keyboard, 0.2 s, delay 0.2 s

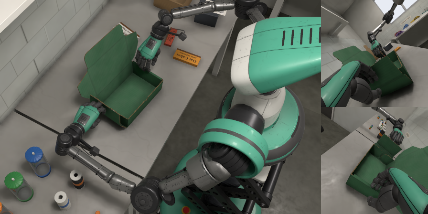R 35 1228 944, 0 100 -2, -59 -1 -81, 24, tips 15 27 124, 21 65 126, 4 67 125, -13 67 122, -27 69 109. L -155 1214 682, 23 83 51, -37 56 -74, 21, tips 15 -29 124, 21 -65 126, 4 -65 125, -12 -65 122, -28 -68 109. Base. Camera 1321, 5 85 52, 100 -6 0

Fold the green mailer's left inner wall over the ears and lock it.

R> z5
